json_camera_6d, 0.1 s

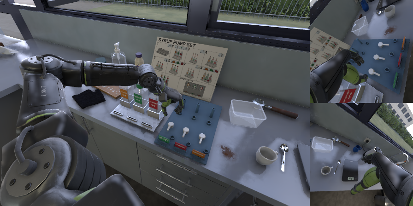R 492 18 292, 0 76 65, 74 -44 51, 96, tips 15 -12 123, 21 106 124, 4 106 125, -13 107 122, -28 104 102. L 73 40 670, -1 76 65, -93 23 -28, 38, tips 15 -20 124, 24 -74 125, 6 -74 126, -10 -40 66, -21 -39 59. Base. Head 48 41. Camera 576, 0 -76 -66
{"right": {"position": [0.492, 0.018, 0.292], "rotation": [-0.668, -0.486, 0.563, 0.744, -0.436, 0.506], "gripper": 0.096, "thumb": [0.015, -0.012, 0.123], "index": [0.021, 0.106, 0.124], "middle": [0.004, 0.106, 0.125], "ring": [-0.013, 0.107, 0.122], "little": [-0.028, 0.104, 0.102]}, "left": {"position": [0.073, 0.040, 0.670], "rotation": [0.359, 0.608, -0.708, -0.933, 0.229, -0.276], "gripper": 0.038, "thumb": [0.015, -0.020, 0.124], "index": [0.024, -0.074, 0.125], "middle": [0.006, -0.074, 0.126], "ring": [-0.010, -0.040, 0.066], "little": [-0.021, -0.039, 0.059]}, "base": [0.000, 0.000, 0.000], "head": [0.840, 0.712]}

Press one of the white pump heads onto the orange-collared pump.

{"right": {"position": [0.492, 0.018, 0.292], "rotation": [-0.668, -0.487, 0.563, 0.744, -0.436, 0.506], "gripper": 0.096, "thumb": [0.015, -0.012, 0.123], "index": [0.021, 0.106, 0.124], "middle": [0.004, 0.106, 0.125], "ring": [-0.013, 0.107, 0.122], "little": [-0.028, 0.104, 0.102]}, "left": {"position": [0.074, 0.065, 0.693], "rotation": [0.243, 0.636, -0.733, -0.970, 0.161, -0.182], "gripper": 0.038, "thumb": [0.015, -0.021, 0.124], "index": [0.024, -0.074, 0.125], "middle": [0.006, -0.073, 0.125], "ring": [-0.010, -0.040, 0.066], "little": [-0.021, -0.040, 0.058]}, "base": [0.000, 0.000, 0.000], "head": [0.839, 0.712]}
